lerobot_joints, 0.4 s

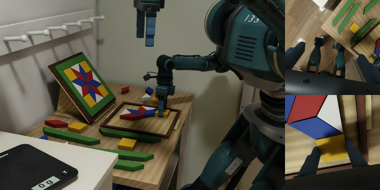R joints -32 42 12 131 42 -96 47, 237 -356 30, 1 0 -100, -47 -88 0, 53. L joints 121 20 -93 91 119 -97 72, 415 38 415, 0 0 -100, 0 -100 0, 110. Torso joints 388. Base. Camera 597 877 567, -20 -92 -35, -98 20 4
{"right_j1.pos": -31.7, "right_j2.pos": 42.2, "right_j3.pos": 12.0, "right_j4.pos": 130.6, "right_j5.pos": 42.2, "right_j6.pos": -96.0, "right_j7.pos": 46.7, "right_grip.pos": 48, "left_j1.pos": 120.9, "left_j2.pos": 19.7, "left_j3.pos": -92.8, "left_j4.pos": 90.6, "left_j5.pos": 119.2, "left_j6.pos": -97.2, "left_j7.pos": 72.1, "left_grip.pos": 100, "t1.pos": 387.8, "forward.pos": 0.0, "left.pos": 0.0, "turn_left.pos": 0.0}

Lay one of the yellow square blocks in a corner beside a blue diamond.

{"right_j1.pos": -31.5, "right_j2.pos": 42.1, "right_j3.pos": 11.6, "right_j4.pos": 130.4, "right_j5.pos": 42.0, "right_j6.pos": -96.0, "right_j7.pos": 46.7, "right_grip.pos": 63, "left_j1.pos": 120.9, "left_j2.pos": 19.7, "left_j3.pos": -92.8, "left_j4.pos": 90.6, "left_j5.pos": 119.2, "left_j6.pos": -97.2, "left_j7.pos": 72.1, "left_grip.pos": 100, "t1.pos": 387.8, "forward.pos": -0.1, "left.pos": -0.2, "turn_left.pos": 0.0}
